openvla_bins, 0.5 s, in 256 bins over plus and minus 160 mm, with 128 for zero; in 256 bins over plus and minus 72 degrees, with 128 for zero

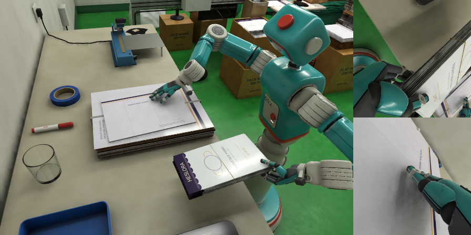R -35 -64 935, -13 74 66, -99 -8 -11, 27, tips 45 58 57, 22 91 68, 5 98 71, -14 91 69, -31 75 62. L 223 125 626, -74 -46 48, 14 -81 -57, 18, tips 10 -18 82, 15 -46 83, 3 -45 82, -8 -42 79, -18 -40 72. Camera 625, 4 -74 -67

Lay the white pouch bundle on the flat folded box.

133 115 124 129 129 129 84 128 128 128 128 126 132 127 126 129 127 127 128 128 128 128 128 128 128 128 128 128 10 128 128 128 128 128 128 128 128 128 128 128 128 128 128 128
